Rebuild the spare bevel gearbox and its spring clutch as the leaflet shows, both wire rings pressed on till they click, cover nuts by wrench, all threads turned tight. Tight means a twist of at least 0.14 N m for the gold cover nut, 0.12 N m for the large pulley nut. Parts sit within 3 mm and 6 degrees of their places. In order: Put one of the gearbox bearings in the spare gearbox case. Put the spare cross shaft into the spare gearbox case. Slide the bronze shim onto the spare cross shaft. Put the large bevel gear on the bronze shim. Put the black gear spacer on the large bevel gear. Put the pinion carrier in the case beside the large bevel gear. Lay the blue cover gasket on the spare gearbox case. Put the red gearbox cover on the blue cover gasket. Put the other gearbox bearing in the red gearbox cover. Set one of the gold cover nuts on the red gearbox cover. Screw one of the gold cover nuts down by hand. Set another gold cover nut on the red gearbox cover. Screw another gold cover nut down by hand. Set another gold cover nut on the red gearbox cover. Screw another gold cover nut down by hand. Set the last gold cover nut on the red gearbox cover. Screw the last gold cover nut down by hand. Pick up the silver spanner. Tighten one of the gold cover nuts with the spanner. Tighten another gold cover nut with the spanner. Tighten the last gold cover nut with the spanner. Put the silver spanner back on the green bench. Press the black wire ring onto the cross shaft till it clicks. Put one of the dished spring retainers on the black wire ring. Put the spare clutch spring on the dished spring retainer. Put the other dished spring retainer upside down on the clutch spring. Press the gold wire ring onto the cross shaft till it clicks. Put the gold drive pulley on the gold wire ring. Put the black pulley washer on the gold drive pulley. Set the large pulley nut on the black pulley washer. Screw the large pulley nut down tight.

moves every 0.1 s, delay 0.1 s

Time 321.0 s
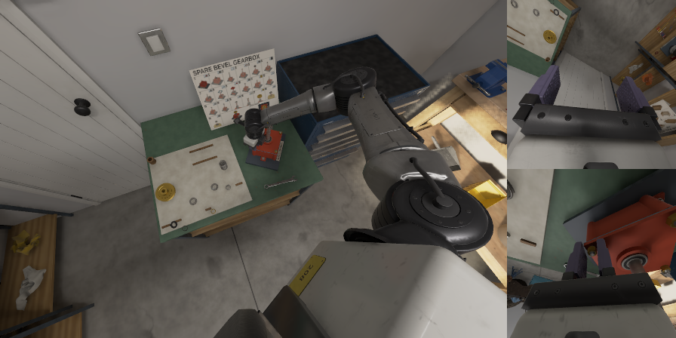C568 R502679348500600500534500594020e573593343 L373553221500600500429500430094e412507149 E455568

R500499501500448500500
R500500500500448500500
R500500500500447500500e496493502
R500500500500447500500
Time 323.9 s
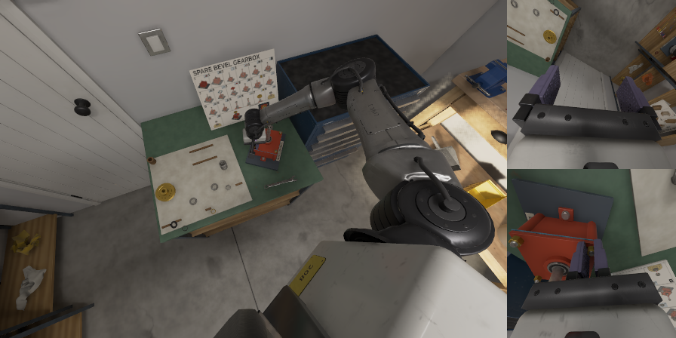C568 R502679348500600500401500512012e571589344 L373553221500600500429500430094e412507149 E455568

R500500499500553500500
R500500499500553500500
R500500499500553500500e502503499
R500500499500553500500
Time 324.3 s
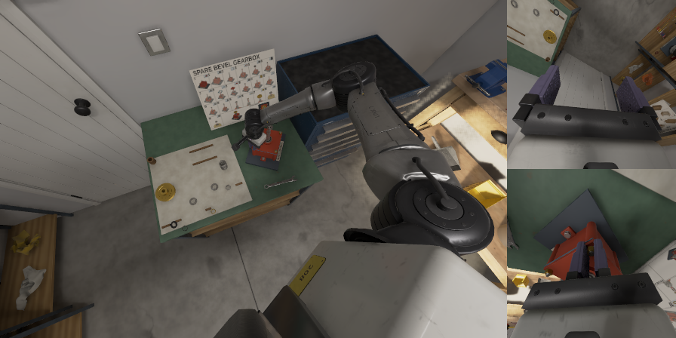C568 R502679348500600500436500577012e572591343 L373553221500600500429500430094e412507149 E455568

R500500499500553500500
R500500499500552500500
R500500499500553500500
R500500499500553500500e502503499
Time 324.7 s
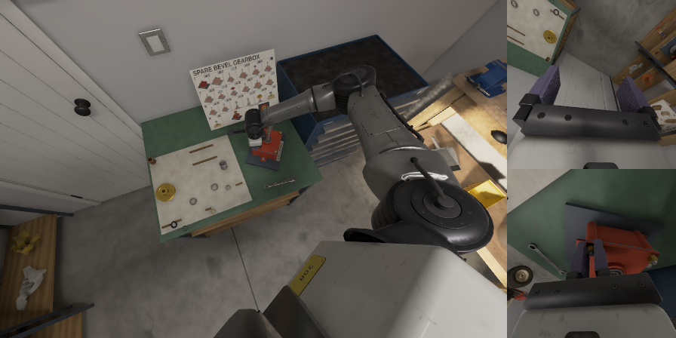C568 R502679348501600500508500600012e573593343 L373553221500600500429500430094e411507149 E455568

R500500499500553500500
R500500499500553500500
R500500499500552500500
R500499499500552500500e502503499
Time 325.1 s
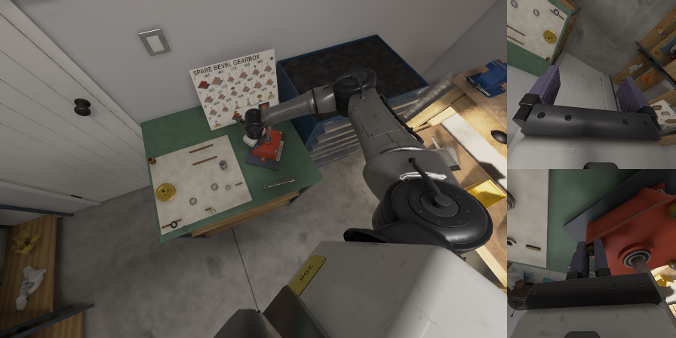C568 R502679348500600500574500567012e574595342 L373553221500600500429500430094e411507149 E455568

R500499499500553500500
R500499499500553500500
R500499499500553500500
R500499499500549500510
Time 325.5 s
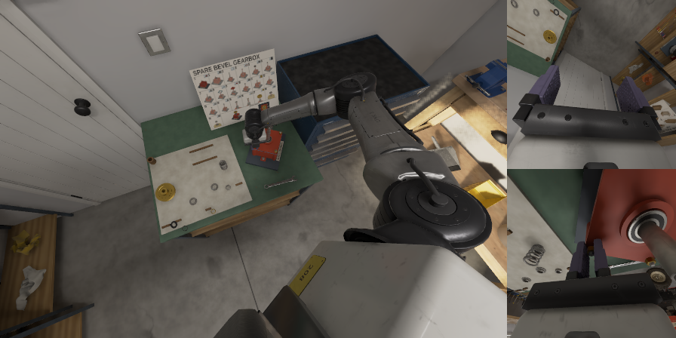C568 R502679348500600500600500497012e575597341 L373553221500600500429500430094e412507149 E455568

R500499499500532500508
hold
hold
R500500501500496500500
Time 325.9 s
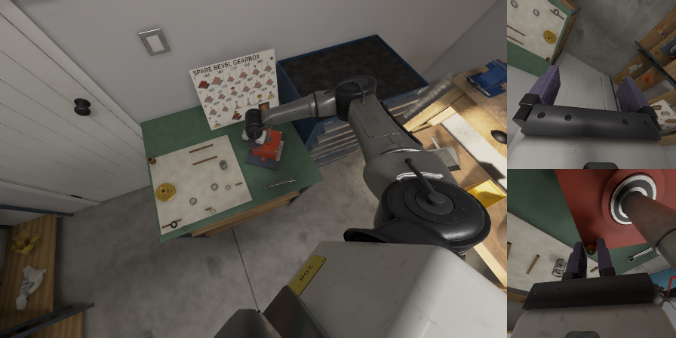C568 R502679348500600500595500469020e576598341 L373553221500600500429500430094e412507149 E455568

R500500501500479500500e498495502
R500500500500460500500
R500500500500449500500
R500500500500447500500
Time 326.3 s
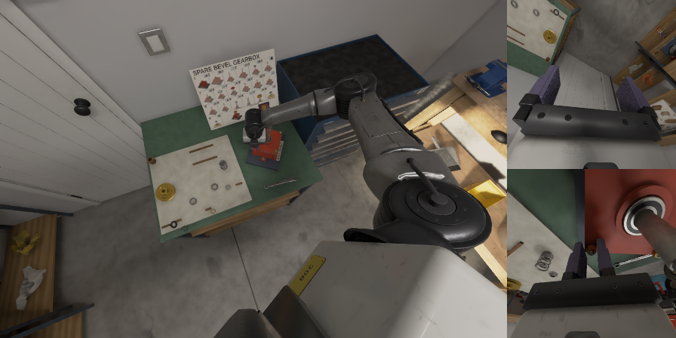C568 R502679348500600500599500517020e575596341 L373553221500600500429500430094e412507149 E455568

R500500500500447500500
R499500500500448500500e495492503
R500500500500447500500
R500500500500447500500
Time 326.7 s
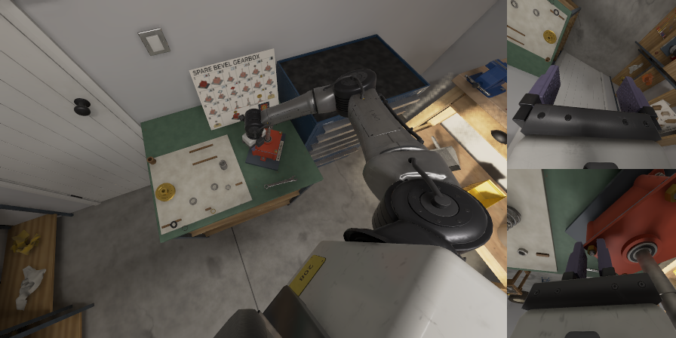C568 R502679348500600500559500580020e573593342 L373553221500600500429500430094e412507149 E455568

R501500500499447500500
R500500500499448500500
R500499501500448500500
R500500500500447500500e497493502
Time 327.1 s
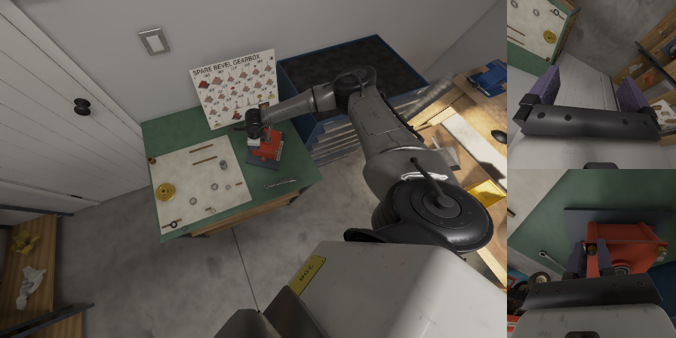C568 R502679348500600500488500599020e573592343 L373553221500600500429500430094e412507149 E455568

R500500500500447500500
R499500500500448501500
R500500500500448500500
R500500500500447500500
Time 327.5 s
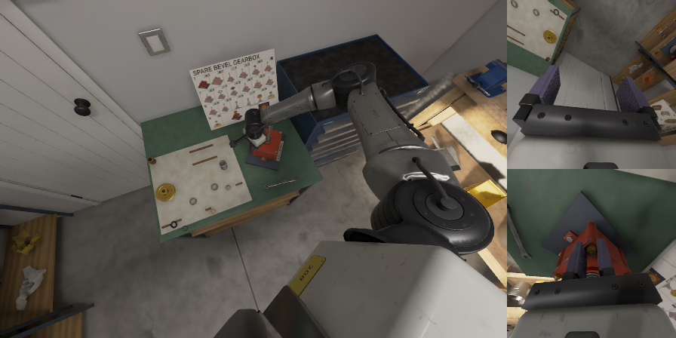C568 R502679348500600500423500563020e572590343 L373553221500600500429500430094e412507149 E455568

R500499500500447500500e496493502
R500500500500447500500
R500500500500447500500
R500500500499448500500
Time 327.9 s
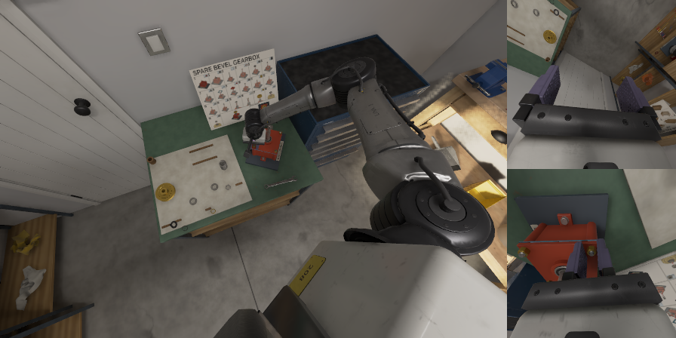C568 R502679348500600500400500492020e570588344 L373553221500600500429500430094e412507149 E455568

R500500500500448500500
R500500500500451500500
R500500500500468500500
hold
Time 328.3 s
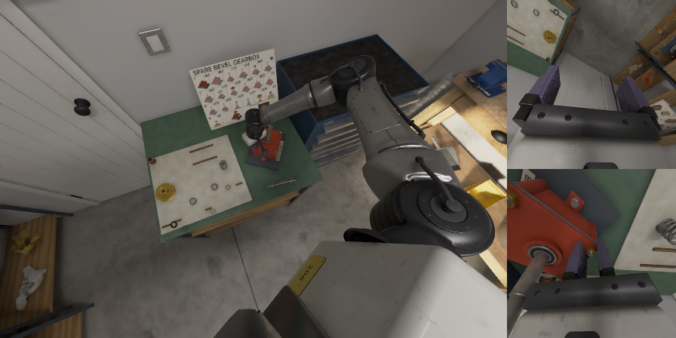C568 R502679348500600500425500434020e570587344 L373553221500600500429500430094e412507149 E455568

R500500500
R500500500500500500488
hold
hold
hold
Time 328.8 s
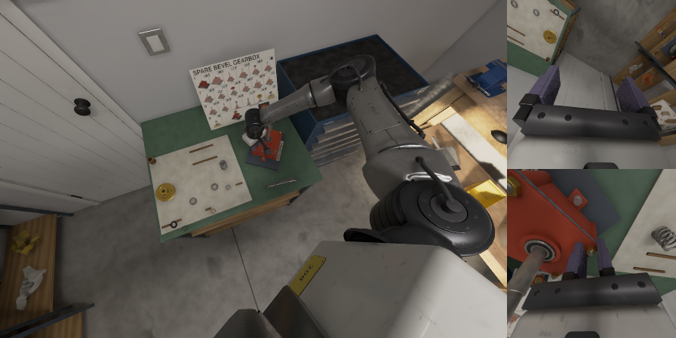C568 R502679348500600500426500432015e570587344 L373553221500600500429500430094e412507149 E455568

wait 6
R499500499
hold
hold
R499500499500521500500e499500500
R499500499500542500500
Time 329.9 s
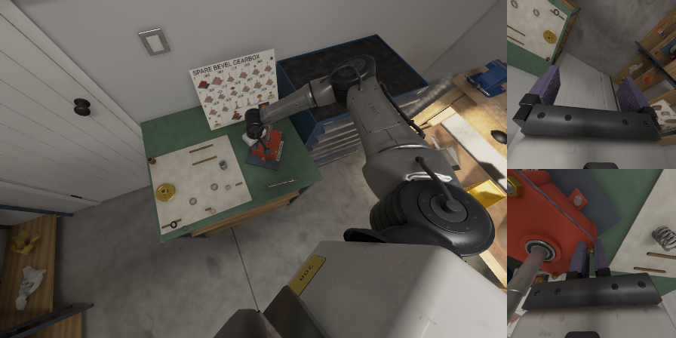C568 R502679348500600500425500434012e570587344 L373553221500600500429500430094e411507149 E455568

R499500499500553500500
R499500499500553500500
R499500499500553500500e502503499
R499500499500553500500
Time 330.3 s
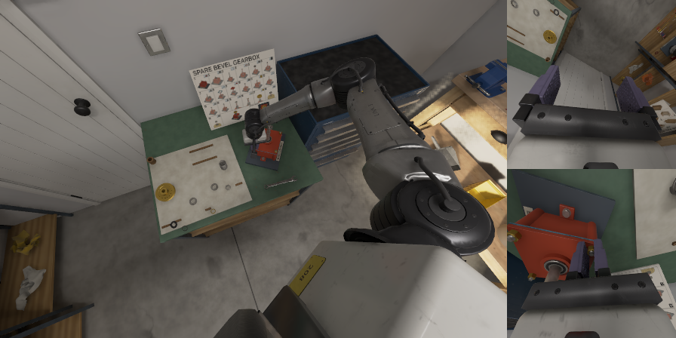C568 R502679348500600500400500502012e571589344 L373553221500600500429500430094e411507149 E455568

R499500499500553500500
R499500499500553500500
R499500499500553500500e502504499
R499500499500553500500
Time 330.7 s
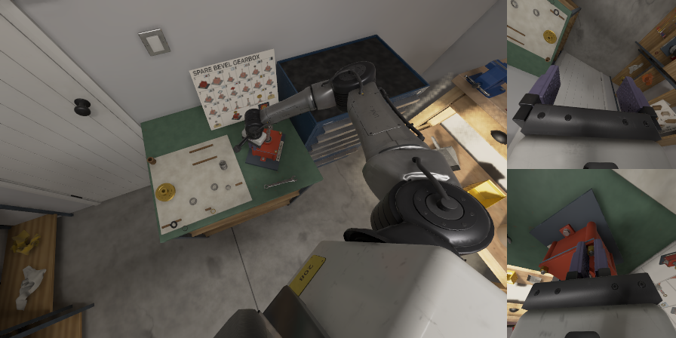C568 R502679348500600500429500570012e572591343 L373553221500600500429500430094e411508149 E455568

R499500499500554500500
R499500499500554500500e502503499
R499500499500553500500
R499500499500553501500
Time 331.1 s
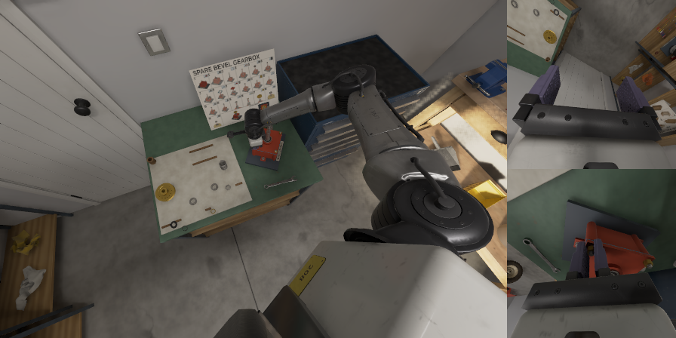C568 R502679348501600500497500600012e572592343 L373553221500600500429500430094e411507149 E455568

R499500499500553501500
R499499499500553500500
R499499499500553500500e501503499
R499499499500553500500
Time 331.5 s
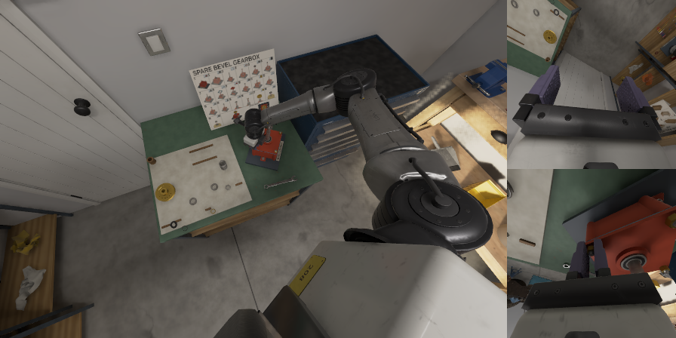C568 R502679348500600500567500574012e574595342 L373553221500600500429500430094e411507149 E455568

R499499499500553500500
R499499499500550500500
R499499499500532500500
R499499499500513500500
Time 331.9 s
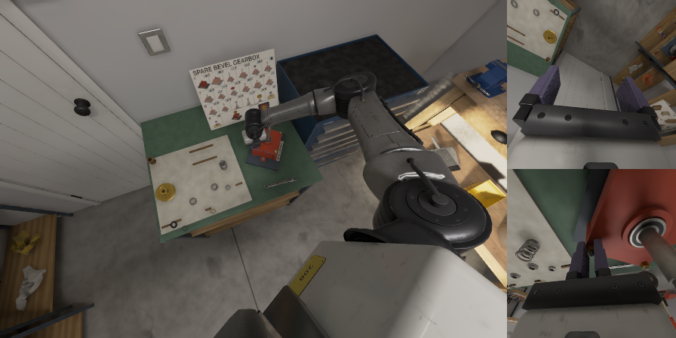C568 R502679348500600500599500513012e575597341 L373553221500600500429500430094e411507149 E455568

hold
hold
R499499499500500500510
hold
hold
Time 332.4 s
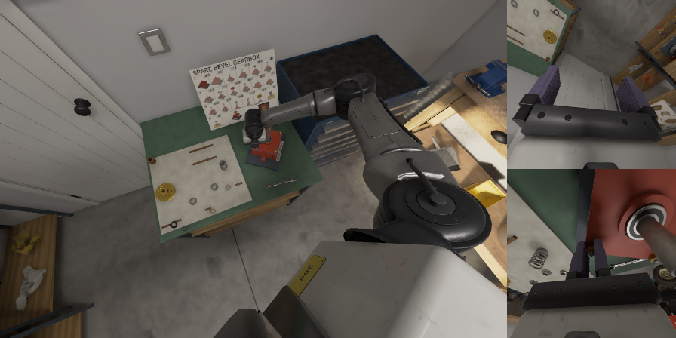C568 R502679348501600500600499508012e575597341 L373553221500600500429500430094e411507149 E455568

hold
hold
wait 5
R501500500
hold
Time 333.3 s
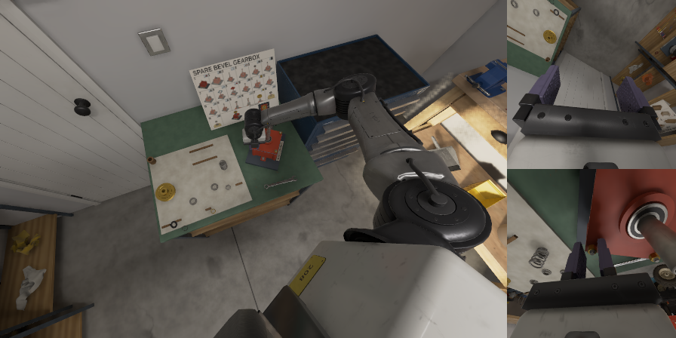C568 R502679348501600500600499508022e575597341 L373553221500600500429500430094e412507149 E455568

hold
hold
R501489499500497500500
R502479498500492500500
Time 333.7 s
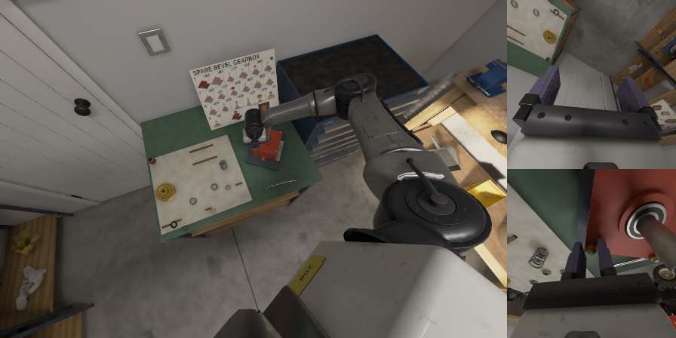C568 R502678347501600500600499509022e576596341 L373553221500600500429500430094e412507149 E455568

R504480497500483500500e508486503
R506490494500474500507e507489502
R508497492499469500500
R509500491499468500500
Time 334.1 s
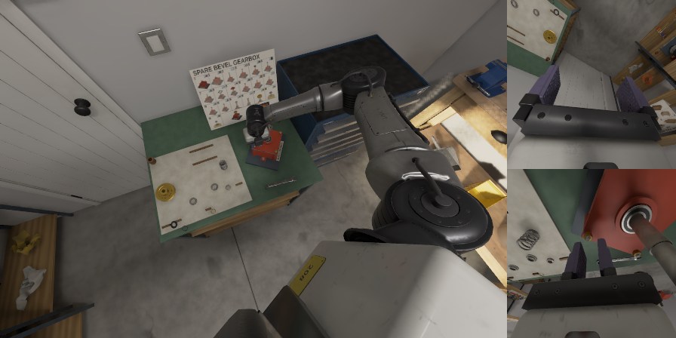C568 R505672345500600500591500541027e579592342 L373553221500600500429500430094e412507149 E455568

R509501492500468500500
R508501491500469500500
R508502491500469500500
R508502492500468500500
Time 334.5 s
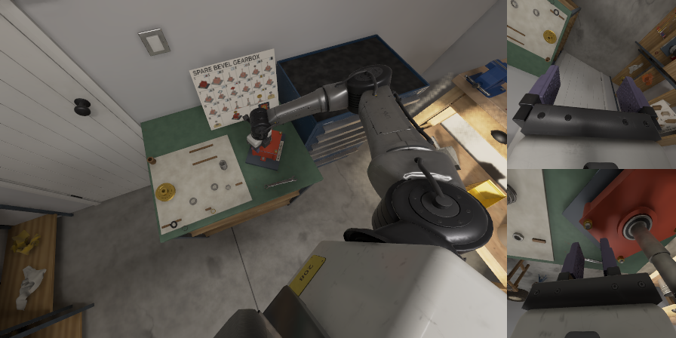C568 R508672342500600500563500577029e582591342 L373553221500600500429500430094e411507149 E455568

R509502492500468500500e505496500
R509502492500468500500e504493501
R508502492500469500500
R508502492500469500500
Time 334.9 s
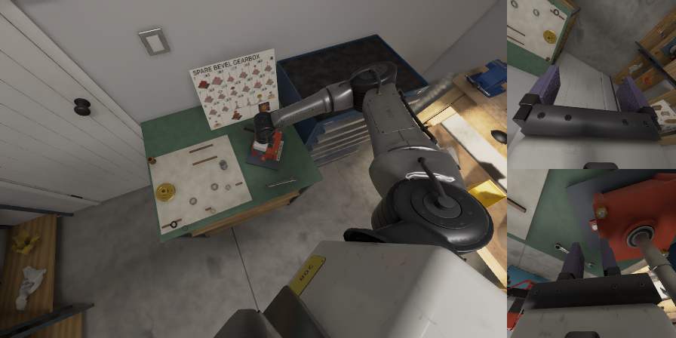C568 R512673338500600500522500598029e584589342 L373553221500600500429500430094e412507149 E455568

R508503492499469500500
R508503492499468500500
R508503492500468500500
R508502492500468500500
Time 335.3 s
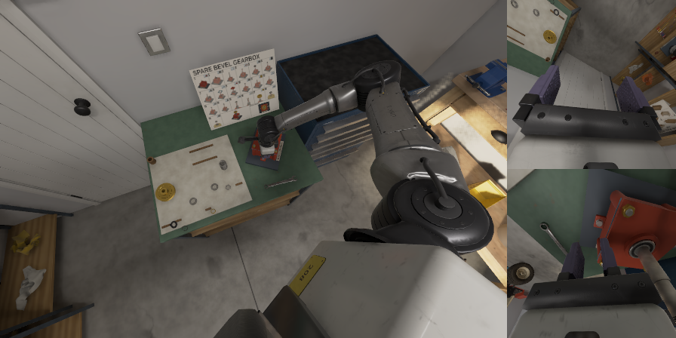C568 R515674335500600500476500597029e586588342 L373553221500600500429500430094e412507149 E455568

R508503491500469500500
R508503492500469500500
R508504492500469500500e502497500
R508503492500468500500e502494501
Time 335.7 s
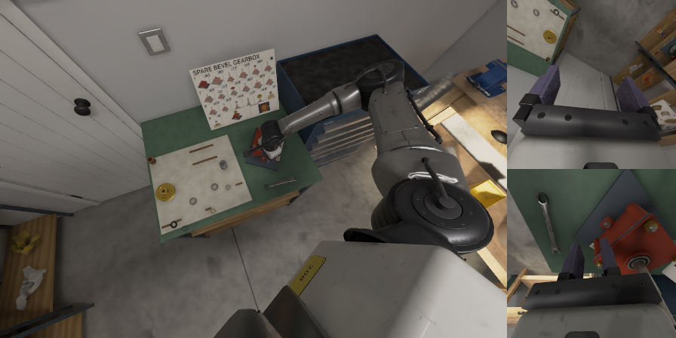C568 R518676331500600500436500577029e587587341 L373553221500600500429500430094e412507149 E455568

R508503492500468500500
R508504492500469500500
R509504491500469500500
R509504491500468500500
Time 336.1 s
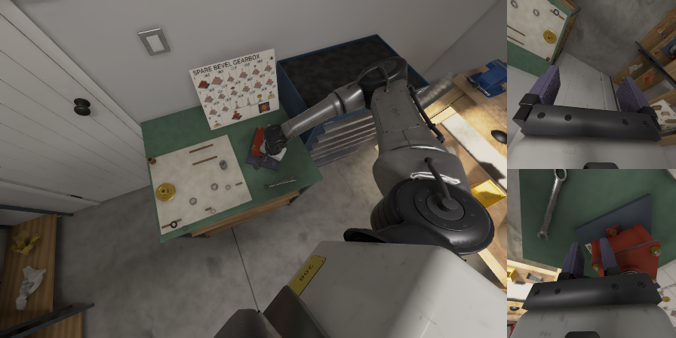C568 R522677328500600500408500540029e589586341 L373553221500600500429500430094e412507149 E455568

R509504492500468500500
R508504492499468500500
R508504492499469500500e500495501
R508504492500469500500
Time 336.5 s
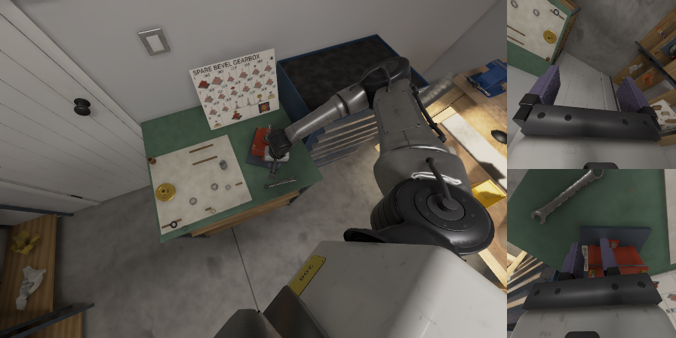C568 R526679324500600499400500495029e590585341 L373553221500600500429500430094e412507149 E455568

R508504492501469500500
R508505491500468500500
R509505491500468500500
R508505492500469500500
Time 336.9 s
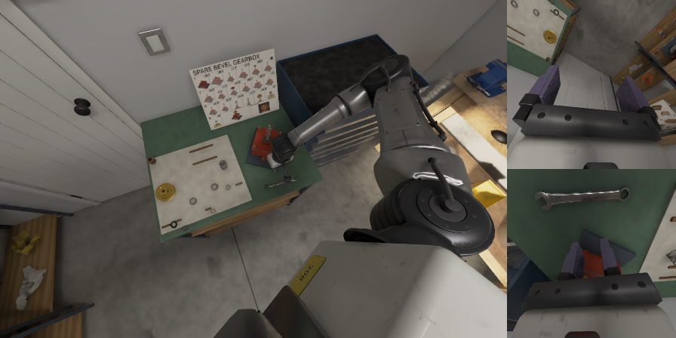C568 R529681321500600500413500451029e590584341 L373553221500600500429500430094e412507149 E455568

R508505492500469500500e506503498
R508505492500468500500
R509506491500468499500e505506497
R508505492500469500500e505505497
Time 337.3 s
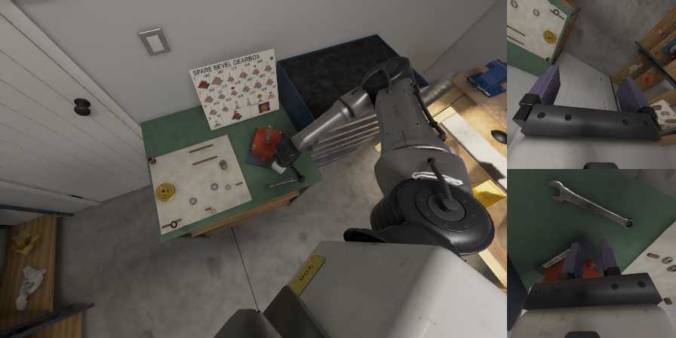C568 R532683317500600500444500417029e592586340 L373553221500600500429500430094e412507149 E455568

R508506492500469500500
R509506492500468500500
R508506491500468500500
R508506491500469500500
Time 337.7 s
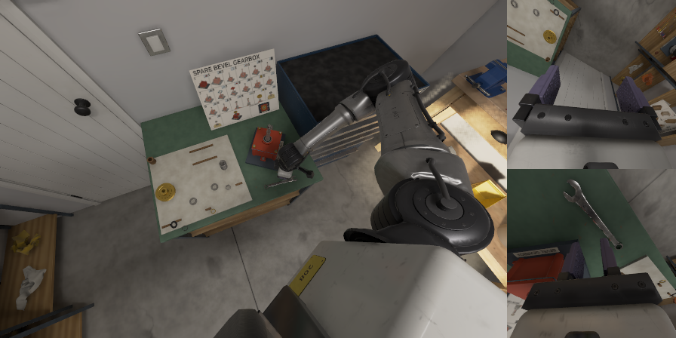C568 R536686314500600500486500401029e593587340 L373553221500600500429500430094e411507149 E455568

R508508492500470500500
R507511493500473500500
R505515495500481500500
R502517497500490500500
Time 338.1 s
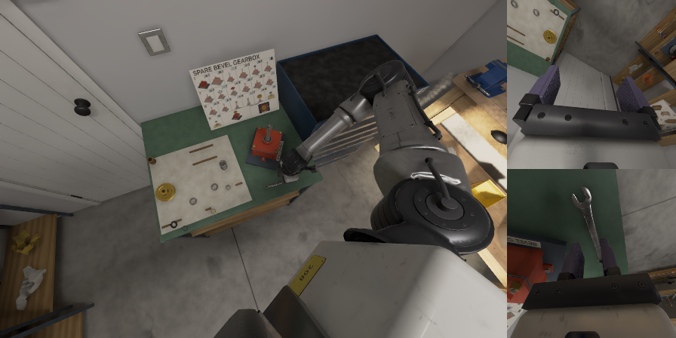C568 R539690311500600500524500403029e591588340 L373553221500600500429500430094e411507149 E455568

R501512499
R500505500500499500500
hold
hold
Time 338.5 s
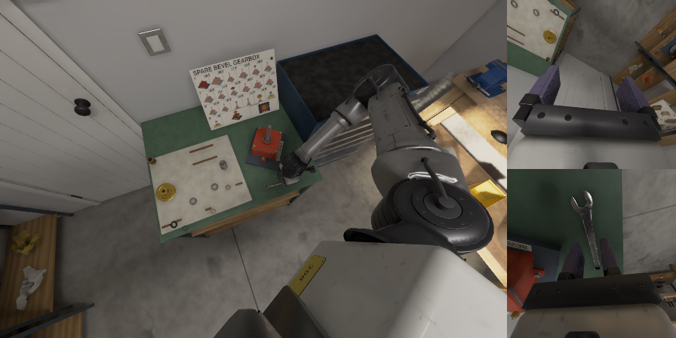C568 R539694311500600500527500404029e589590340 L373553221500600500429500430094e411507149 E455568

R500499500
hold
hold
hold
R500509500
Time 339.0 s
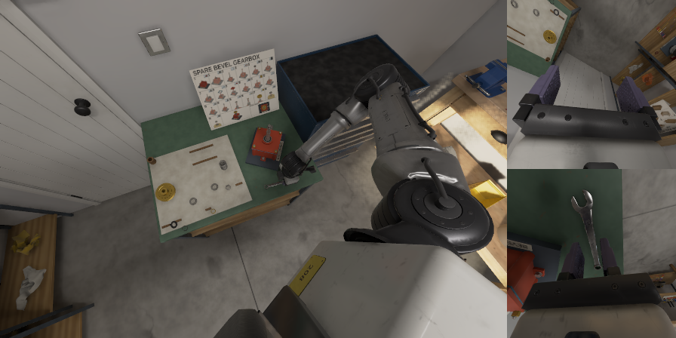C568 R539693311500600500527500404029e589590340 L373553221500600500429500430094e411507149 E455568

R500517500
R500519499
R500515500
R500513500
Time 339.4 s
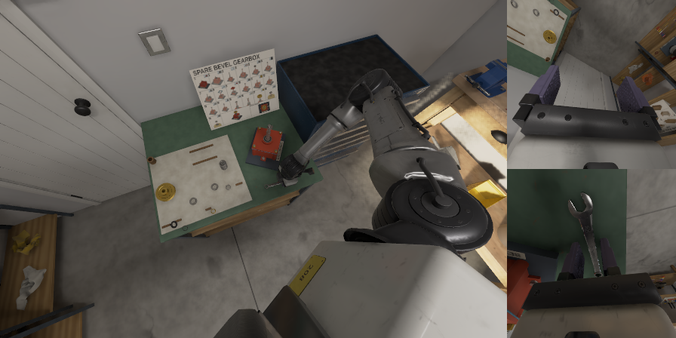C568 R539700311500600500527500404029e586594340 L373553221500600500429500430094e412507149 E455568

R500512500
hold
R501503500
R500500500
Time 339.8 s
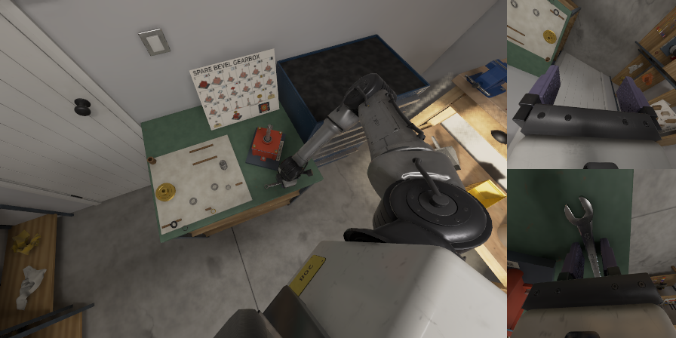C568 R539703311500600500527500404029e585596340 L373553221500600500429500430094e412507149 E455568

R500500500500500500479
hold
hold
hold
hold
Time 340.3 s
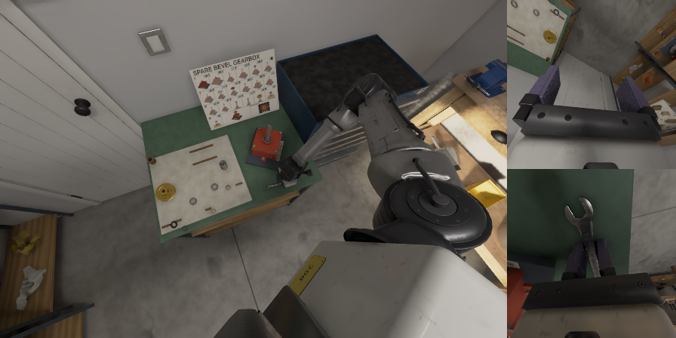C568 R539703311500600500527500404014e585596340 L373553221500600500429500430094e411507149 E455568

hold
hold
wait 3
R498487501500501500500e502490503
R495474504500503500500
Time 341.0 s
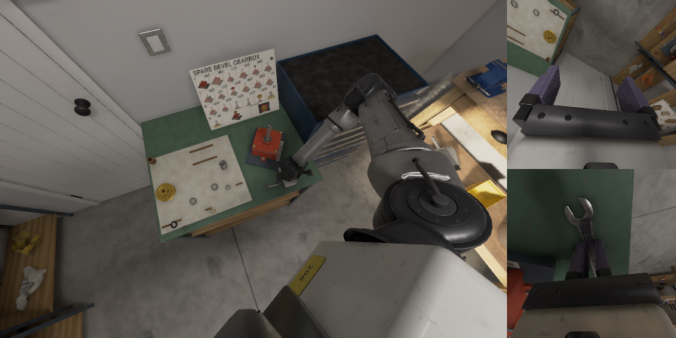C568 R539702311500600500527500404014e585595340 L373553221500600500429500430094e411507149 E455568

R485467515502509500500
R474467525504514500500
R466467531504517500500
R465469532504519500500
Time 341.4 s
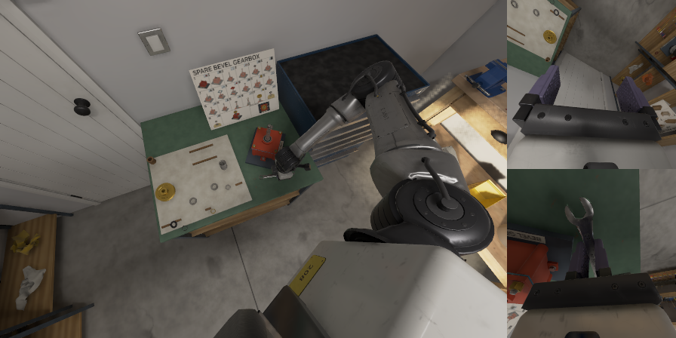C568 R529688319500600504509504401014e585587342 L373553221500600500429500430094e412507149 E455568

R465470533505520500500
R464472533505520500500
R463473534505520499500e476488506
R463475535505520499500e472488506
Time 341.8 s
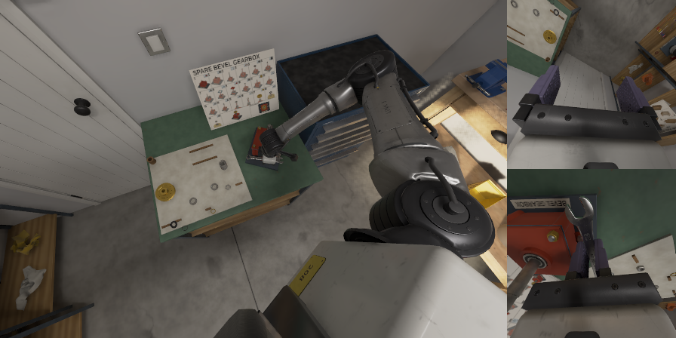C568 R515676333503599510480511403014e578582344 L373553221500600500429500430094e412507149 E455568

R462477536505521499500
R463479536505521498500
R461480536505521498500
R462484535505521498500
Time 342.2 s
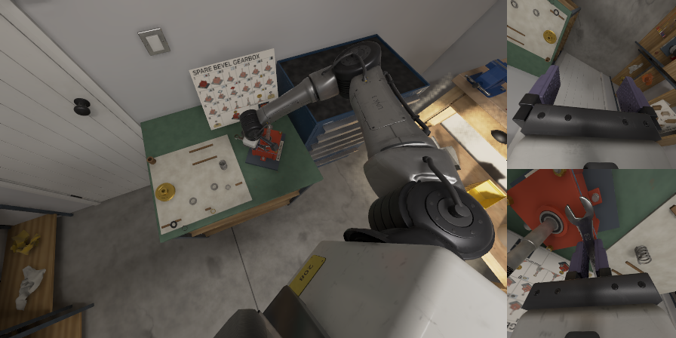C568 R499667349510598515452518414014e564579346 L373553221500600500429500430094e412507149 E455568

R469500528504518498500
R478517520503513499500
R489527510
R497526504
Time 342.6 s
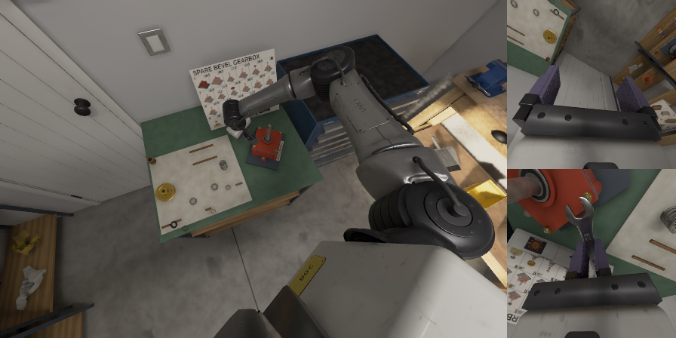C568 R489671358515598517437522426014e552584344 L373553221500600500429500430094e412507149 E455568

R501517501
R501506500500500500500
R500500500
hold
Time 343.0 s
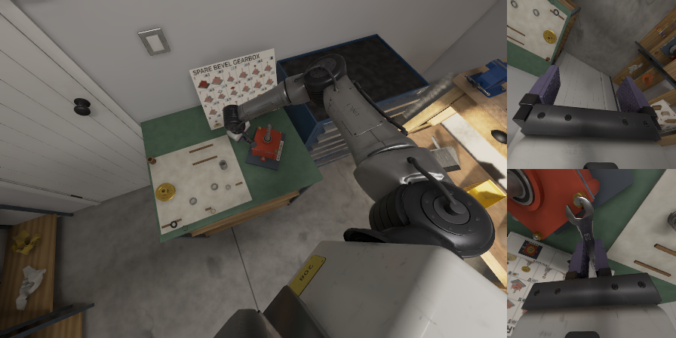C568 R489675358515597517437522426014e551586344 L373553221500600500429500430094e412507149 E455568

hold
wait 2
R501505499501501500500
R502509499501502501500
R503507499
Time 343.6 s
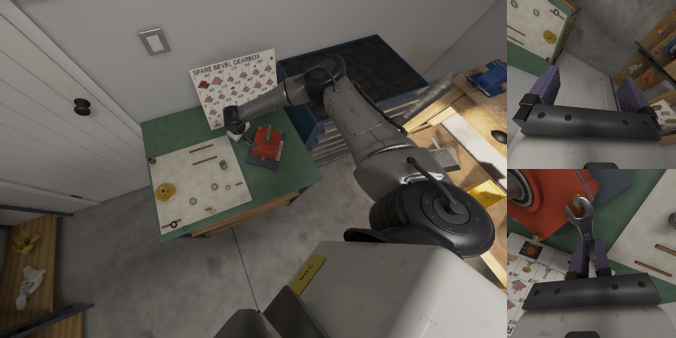C568 R489677358514597517436523427014e551587344 L373553221500600500429500430094e412507149 E455568

R502502501
R501500502
R500500502499500500500
R501500502496500503500
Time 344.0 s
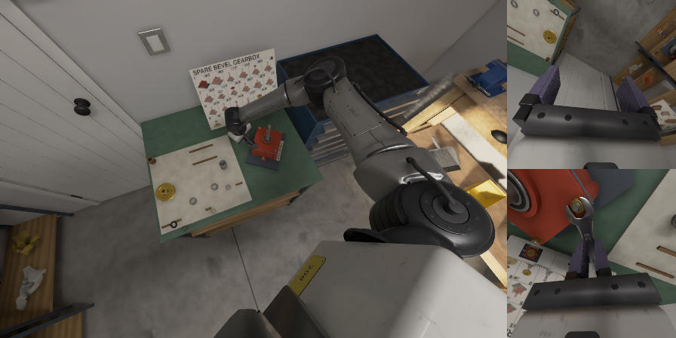C568 R490678358514598517435522427014e551587344 L373553221500600500429500430094e412507149 E455568

R501500502493500507500
R501500501491500508500
R500501500492499508500
R500501500493499506500
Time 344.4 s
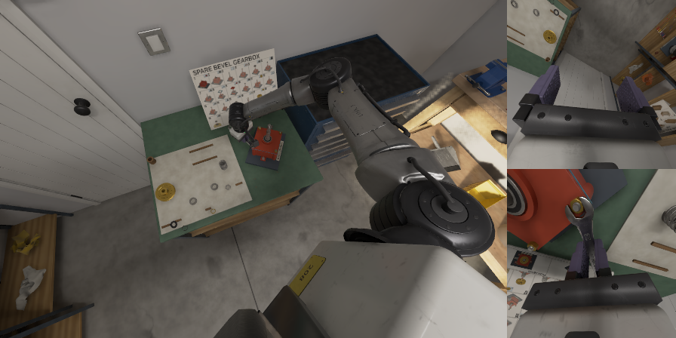C568 R490678358504600505433507426014e556588344 L373553221500600500429500430094e412507149 E455568

R500501499495499505500
hold
R500500500499500501500
hold
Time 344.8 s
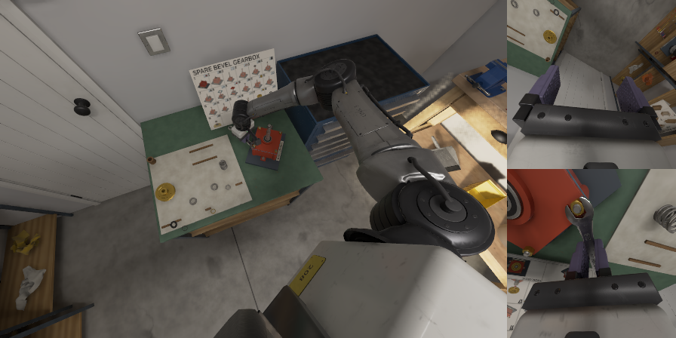C568 R490678358499600501434500425014e558589344 L373553221500600500429500430094e412507149 E455568

hold
R501502499
R502503500500501500500
R504503503500507500500e501499500
